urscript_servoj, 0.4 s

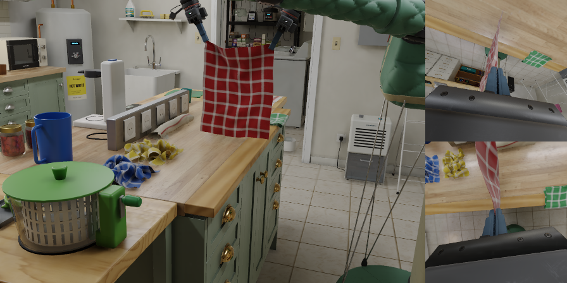R joints 113 11 -100 119 81 -79 102, 594 188 1300, 43 6 -90, 13 -99 0, 2. L joints 103 33 -99 74 120 -107 -129, 864 202 1321, -43 -6 -90, 13 -99 0, 2. Torso joints 858. Base. Camera 272 1827 1400, 31 -91 -28, -94 -33 2
servoj([1.9780, 0.1879, -1.7463, 2.0726, 1.4197, -1.3751, 1.7835]) # right
rq_move(251) # right
servoj([1.7938, 0.5769, -1.7333, 1.2975, 2.0983, -1.8669, -2.2481]) # left
rq_move(251) # left
set_torso([0.858])
set_base([0.000, 0.000, 0.0000])

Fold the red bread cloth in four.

servoj([1.9654, 0.1693, -1.7556, 2.0612, 1.4257, -1.4089, 1.9171]) # right
rq_move(255) # right
servoj([1.7904, 0.5310, -1.7500, 1.2891, 2.0489, -1.8815, -2.3577]) # left
rq_move(255) # left
set_base([0.000, 0.000, 0.0005])
